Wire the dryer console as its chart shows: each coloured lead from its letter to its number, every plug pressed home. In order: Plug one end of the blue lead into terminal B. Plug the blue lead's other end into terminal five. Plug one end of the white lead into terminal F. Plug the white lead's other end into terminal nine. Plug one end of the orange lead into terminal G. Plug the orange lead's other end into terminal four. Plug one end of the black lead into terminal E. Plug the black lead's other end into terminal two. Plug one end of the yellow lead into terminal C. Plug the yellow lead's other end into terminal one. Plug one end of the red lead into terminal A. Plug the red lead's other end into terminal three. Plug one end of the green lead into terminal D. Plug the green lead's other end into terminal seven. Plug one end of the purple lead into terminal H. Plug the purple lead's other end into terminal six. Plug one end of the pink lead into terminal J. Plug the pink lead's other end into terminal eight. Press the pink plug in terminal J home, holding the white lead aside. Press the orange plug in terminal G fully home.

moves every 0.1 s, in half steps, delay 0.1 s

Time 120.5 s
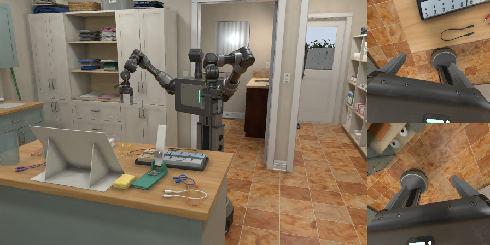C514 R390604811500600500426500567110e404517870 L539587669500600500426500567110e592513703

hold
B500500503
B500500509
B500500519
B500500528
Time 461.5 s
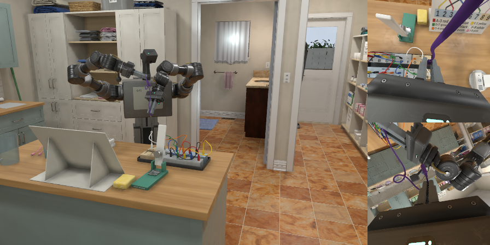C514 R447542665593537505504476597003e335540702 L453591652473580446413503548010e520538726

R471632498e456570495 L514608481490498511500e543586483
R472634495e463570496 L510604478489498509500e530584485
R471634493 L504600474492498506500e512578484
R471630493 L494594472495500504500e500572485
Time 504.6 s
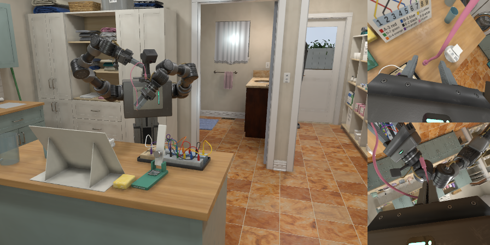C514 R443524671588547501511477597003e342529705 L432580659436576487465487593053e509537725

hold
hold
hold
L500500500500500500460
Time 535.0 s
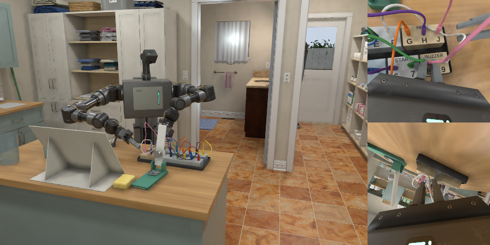C514 R436638653579547461507556582018e322599702 L460641661462579452423501564010e538571724

R513514490
R511512491
R508510492
hold
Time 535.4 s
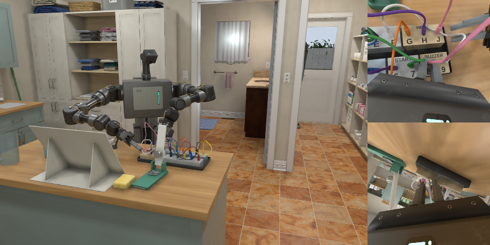C514 R438641651579547461506557582018e325601701 L460641661462579452423501563010e538570724

hold
hold
R500500500500500500496
hold
R500500500500500500496
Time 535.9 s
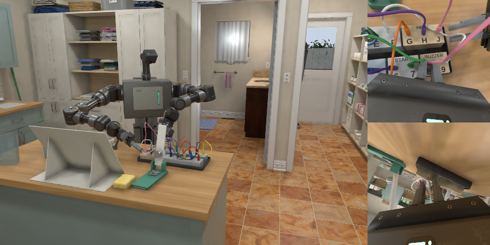C514 R439641651579547461506557582018e325601700 L460641661462579452423501563010e538570724

R500500500500500500496
hold
hold
R502500499500500500497
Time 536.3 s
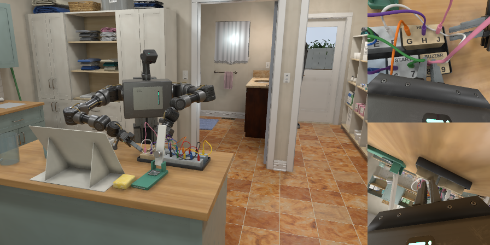C514 R439641651579547461506557582010e325601700 L460641661462579452423501563010e538570724

hold
R502500499500500500497
R500500500
hold
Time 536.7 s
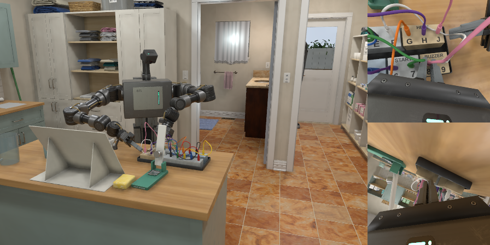C514 R439641651579547461506557582002e325601700 L460641661462579452423501563010e538571724

hold
hold
R500500500500500500505
hold
hold
R502500499500500500505
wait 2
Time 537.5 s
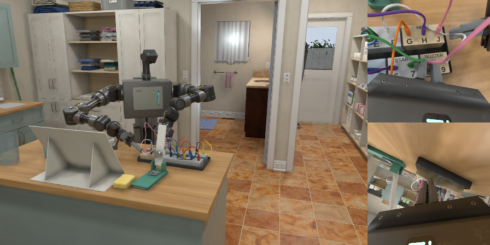C514 R439641651579547461506557582003e325601700 L460641661462579452423501563010e538570724

hold
R498498496
R496496495
R494494492
R494494492
R494494492
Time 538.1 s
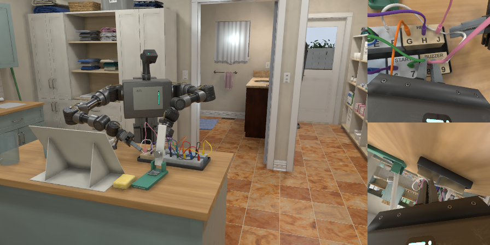C514 R438641650579547461506557582003e325601700 L460641661462579452423501563010e538571724

R494494492
R494492492
R492492492
R492492492
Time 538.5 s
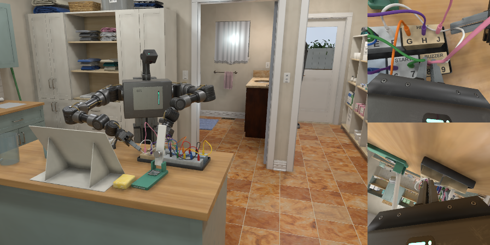C514 R437639648579547461506557582003e325600700 L460641661462579452423501563010e538570724

R492492492
hold
hold
hold
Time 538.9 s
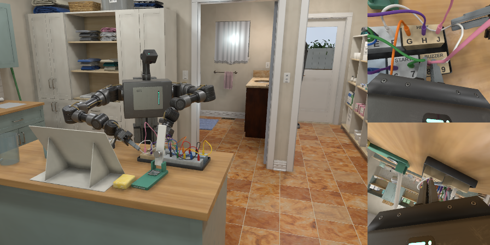C514 R436638647579547461506557582003e324599700 L460641661462579452423501564010e538570724

L502502499502500499511
hold
hold
hold
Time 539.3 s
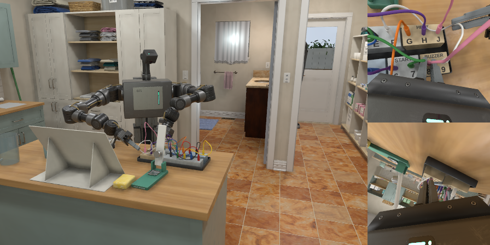C514 R436638647579547461506557582003e324599700 L461641661462580453423501564017e538570724

hold
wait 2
L498498501
L497492499
L497482497
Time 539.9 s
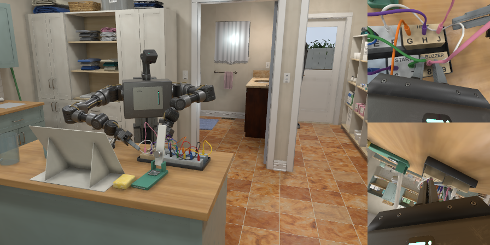C514 R436638647579547461506557582003e324599700 L461642661463580453423501564021e538570724

L492474492498498501500
L483470486498494501500
L472470475500492500500
L463474466500488500500
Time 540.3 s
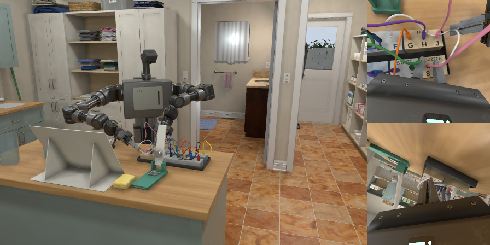C514 R436638647579547461506557582003e324599700 L459637659463579452422501562021e536568724

L460484463500486500500
L458496464500484500500
L459508466498484501500
L466516471498488501500e447508484
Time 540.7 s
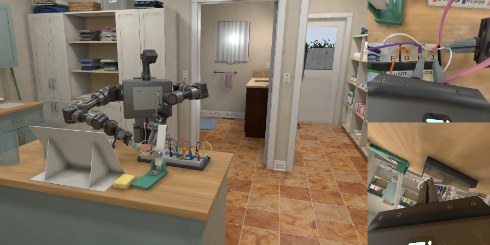C514 R436638647579547461506557582003e324599700 L451634651468580449416501554021e525566719

L475520478498492501500
L484520483
L489520485500498500500
L494516487
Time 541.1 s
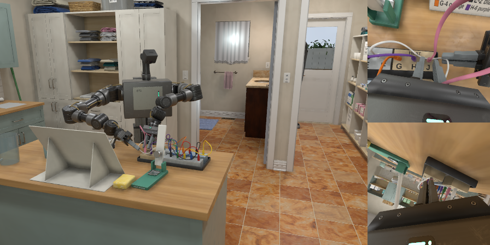C514 R436638647579547461506557582003e324599700 L445638646471579446413501549021e516569717

L496514491
L496508495
L497504497
hold
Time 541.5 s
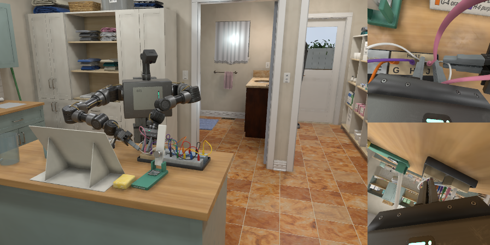C514 R436638647579547461506557582003e324599700 L444640644471579446412501548021e514571716

hold
hold
L500500500500500500479
hold
hold
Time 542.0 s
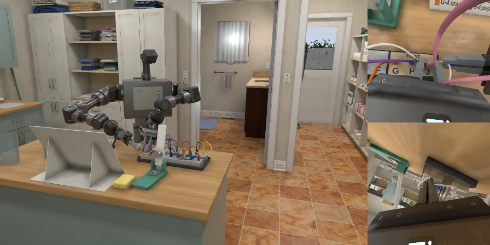C514 R436638647579547461506557582003e324599700 L444640644471579446412501548016e513571716

hold
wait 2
L504496500
L506494499
hold
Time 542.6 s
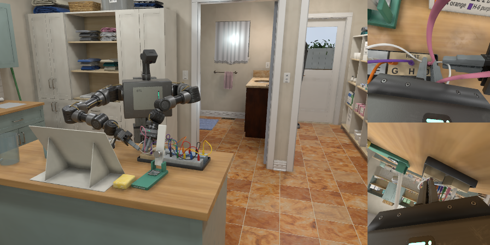C514 R436638647579547461506557582003e324599700 L444640644470579446413500548010e513571716

hold
L504494498
L502494499
hold
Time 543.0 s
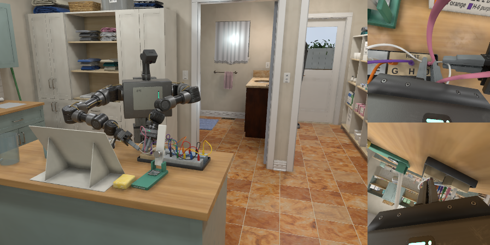C514 R436638647579547461506557582003e324599700 L444640644470579447413500549010e513571716

hold
L500494500
hold
L498494501
hold
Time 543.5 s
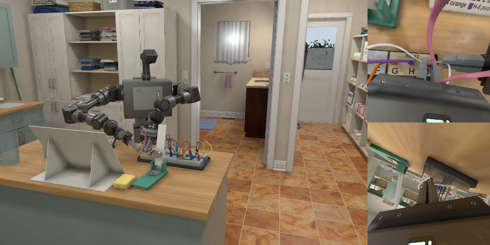C514 R436638647579547461506557582003e324599700 L444640644471579447412500548010e513571716

hold
L500492500
L500490500
hold
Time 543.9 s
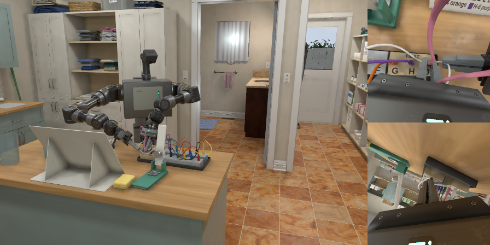C514 R436638647579547461506557582003e324599700 L444640644471580447412500548010e513571716

L500492500
hold
hold
hold
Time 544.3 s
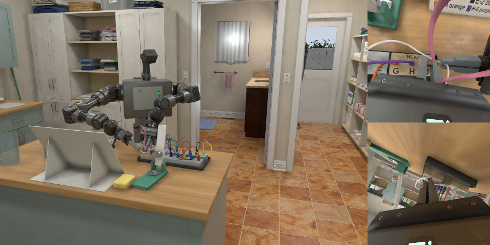C514 R436638647579547461506557582003e324599700 L444639644471579446412501548010e513570716

hold
hold
L499502503
L500504504
L500510504
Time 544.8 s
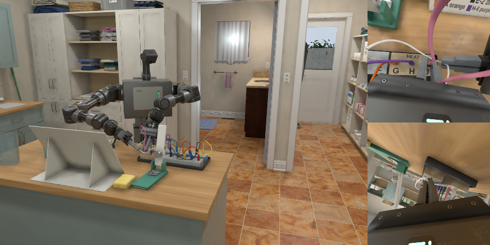C514 R436638647579547461506557582003e324599700 L444639644471579446412501548010e513570716

L500518504
L499524503
L500530504
L500528504
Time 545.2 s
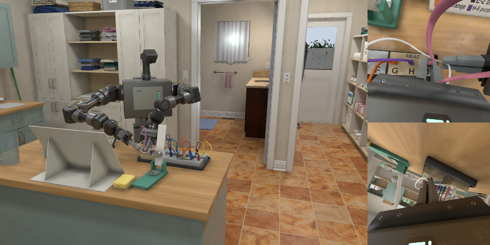C514 R436638647579547461506557582003e324599700 L444640644471578445412501548010e514572716

hold
L500512504
L500504504
hold
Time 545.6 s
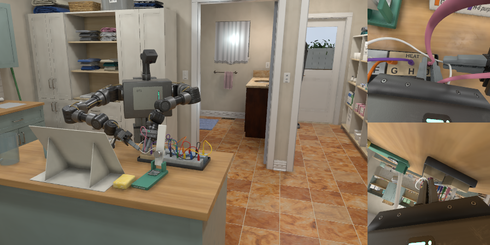C514 R436638647579547461506557582003e324599700 L444641644471578445412501548010e514573716

L500502504
hold
hold
L500500500500500500500
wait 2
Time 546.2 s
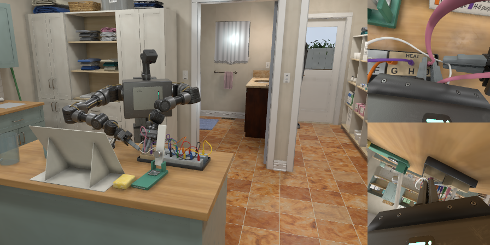C514 R436638647579547461506557582003e324599700 L444641644471579446412501548010e513572716

hold
R500500500500500500517 L501500502500500500511
hold
hold
L500498500
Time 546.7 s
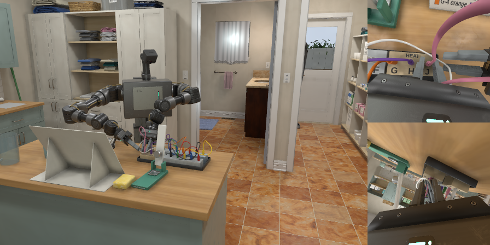C514 R436638647579547461506557582020e324599700 L444641644471579446412501548021e513572716

hold
R498500501 L500500500
R496498502 L502500504
R490494507 L504492509503500501500
R482488510 L506482513
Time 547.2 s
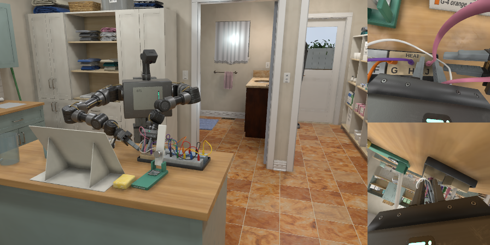C514 R436638647579547461506557582020e324599701 L444641644471579446412501548021e514572716

R473482514 L511468521
R466478517 L515458530
R463474520504500498500 L520446537
R461468521505502498500 L523438542
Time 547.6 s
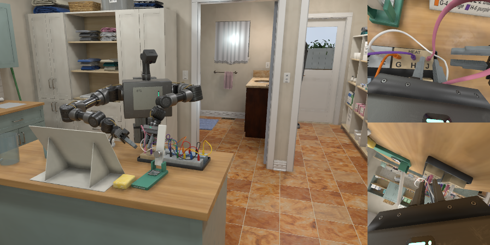C514 R430635650579547461506557582020e318596703 L446635649471579446412500548021e518568717

R461456521510504498500 L527432547e540444522
R458446523516506497500 L529426553
R456440524520508496500 L532422554498500501500
R454436524520508496500 L535418550
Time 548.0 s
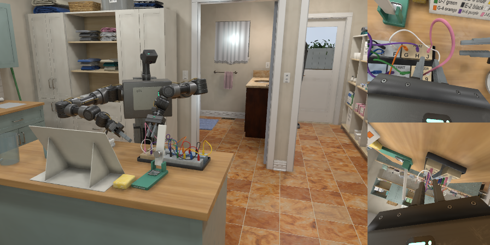C514 R422626654579548462510551586020e310591708 L451621658471579446412500548021e526558722

R456434524520508496500 L541412543495500502500
R456434524522508495500 L546406535490500507500e562450547
R461444521520508496500 L551404528486502508500e569458553
R466452517516508497500 L557402525484500509500e571464558
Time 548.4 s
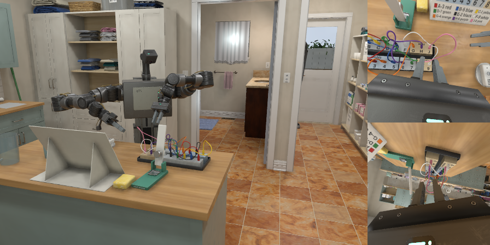C514 R412613659578551465517537591020e303583713 L459603667469575442412500548021e538548730

R479468511510504498500 L551412521484500509500e561472554
R489482505506502499500 L542426517488500507500
R496494502 L528450510491500504500
L514474503
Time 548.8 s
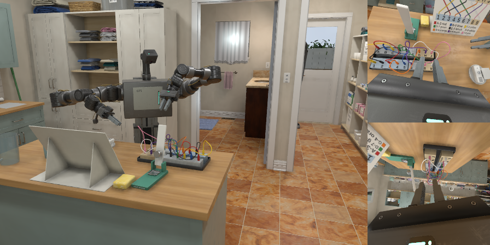C514 R407605662578553466521529593020e300578717 L470585672464567434412500548021e550541741

L504490500498500501500
hold
hold
hold
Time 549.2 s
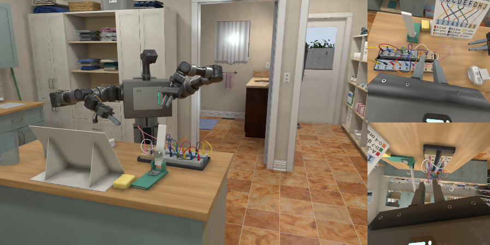C514 R407605662578553466521529593020e300578717 L471581673464565433412501548021e553541743

L501504497502500499503
L500512491504502498500
L499532478509502496500
L497554464512502493500
L495572450518504490500e465518459
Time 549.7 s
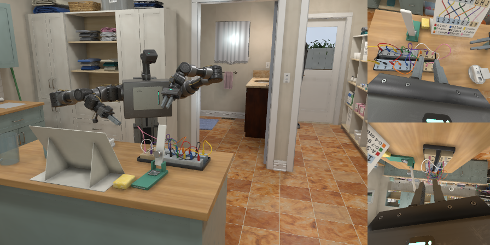C514 R407605662578553466521529593020e300578716 L472584671464567435413500549024e551542741

L496584441521504489500
L497590438523504488500
L496592441522504486500
L493586444519504488500
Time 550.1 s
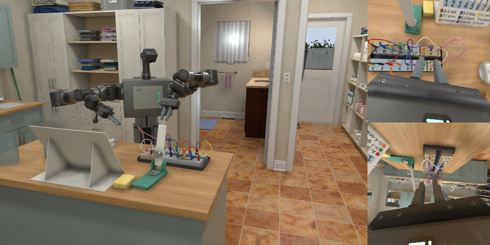C514 R407605662578553466521528593020e300577717 L471601659468579447414500551024e542547732

L490582448514502492500
L487574455508500494500
L484568463503500497500
L482564469
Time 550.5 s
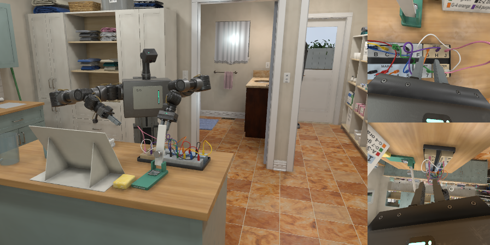C514 R407605662578553466521529593020e300577717 L469618648473586457415499553024e529555723

L481560471e466532482
L484552474
L486544478
L488538481
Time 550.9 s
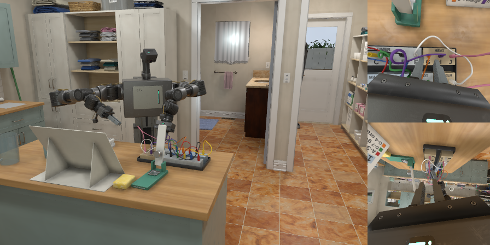C514 R407605662578553466521529593020e300577717 L465631642473587458415500553024e522563719

L491532484
L493526488
L493522490
L495514493
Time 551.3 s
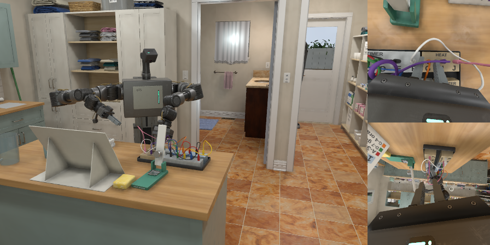C514 R407605662578553466521529593020e300577717 L463638638473587458415500553024e517568717

L497508497
hold
hold
hold
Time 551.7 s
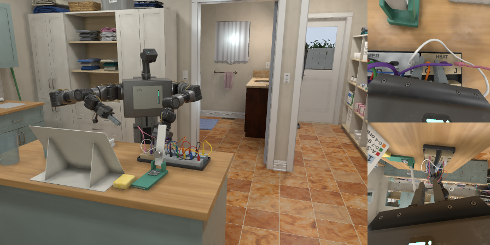C514 R407605662578553466521529593020e300577717 L462640637473586457415500553024e516569716

L500498500500500500475
hold
L500500500
hold
hold
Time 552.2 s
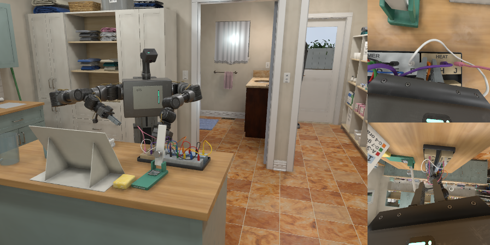C514 R407605662578553466521529593020e300577717 L462640637473586457415500553010e516569716

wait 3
L500506500
L500510500
L500516500
L500522500
hold
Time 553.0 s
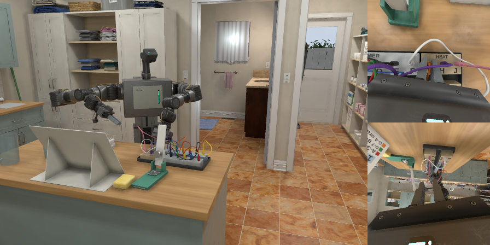C514 R407605662578553466521529593020e300577717 L462640637473586457415500553010e516570716

hold
L500512500
L500504500
hold
hold
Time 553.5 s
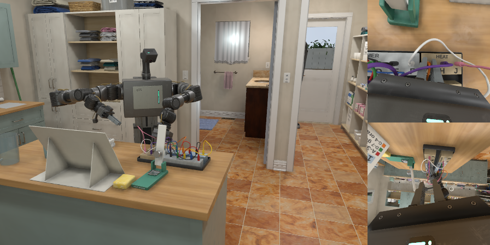C514 R407605662578553466521529593020e300577717 L462641637473586457415500553010e516570716

hold
L500500500
hold
hold
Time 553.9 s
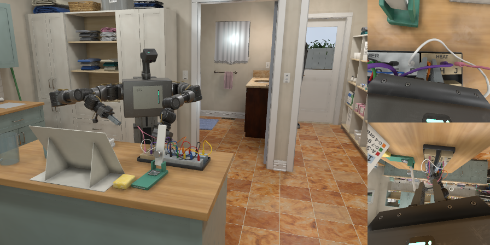C514 R407605662578553466521529593020e300577717 L462641637473586457415500553010e516570716

hold
L500500500500500500514
hold
hold
hold
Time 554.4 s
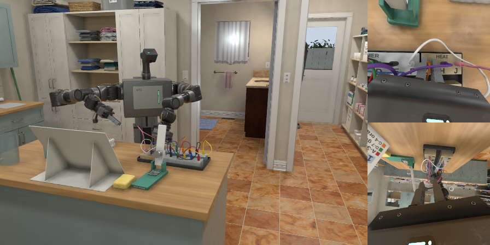C514 R407605662578553466521529593020e300577717 L462641637473587458415500553019e515570716

hold
L503498501
L504494505
L506486508
L508474514
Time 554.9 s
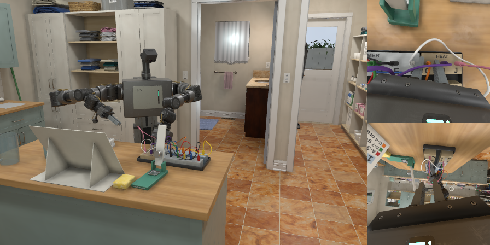C514 R407605662578553466521529593020e300577717 L463640637473587458415500553024e516569717

L512464519
L514452522
L518442527
L521432532
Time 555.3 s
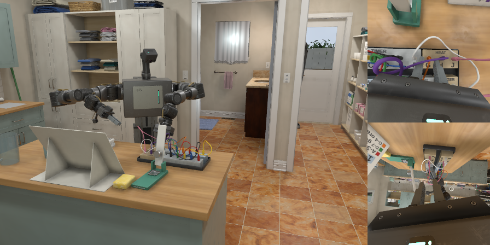C514 R407605662578553466521529593020e300577717 L465633641473586457415500553024e521565718

L523424538
L525420543499500503500e548446529
L526416550495500504500
L525412557490498507500
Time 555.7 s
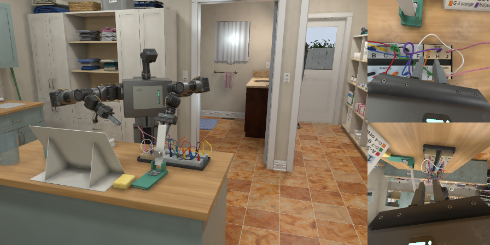C514 R407605662578553466521528593020e300577717 L469618649473586457415500553024e530555723

L525408563484496509500
L526404569481496512500
L525402572480496513500e579466566
L523410568480496513500e567468564
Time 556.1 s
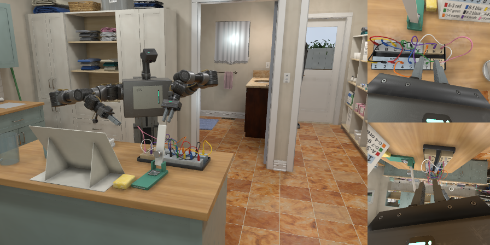C514 R407605662578553466521528593020e300577717 L475599661469579447414500551024e546547734

L519422559481498512500e554474559
L514442546486498508500e539482544
L508464527493500505500
L503482512497500503500
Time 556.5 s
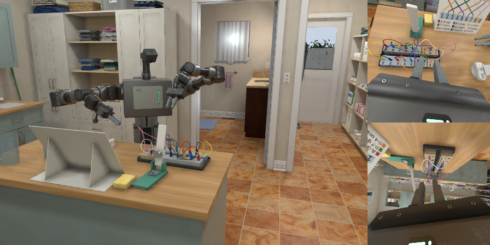C514 R407605662578553466521529593020e300577717 L479582674465568436413500549024e557542746

hold
L500500500500500500500
L500500500
hold
